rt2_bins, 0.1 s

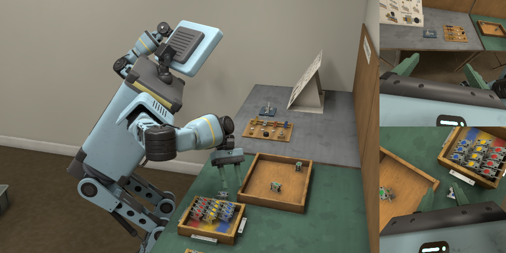R 416 -450 56, 17 -58 -80, -91 -40 9, 46. L 253 513 302, 72 -41 -56, -50 -86 -2, 110. Base. Camera 307 -1694 791, -3 92 -38, 100 3 -1

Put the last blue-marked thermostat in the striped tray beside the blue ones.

0 123 133 127 117 121 107 149 128 128 128 128 128 128 0 128 128 128
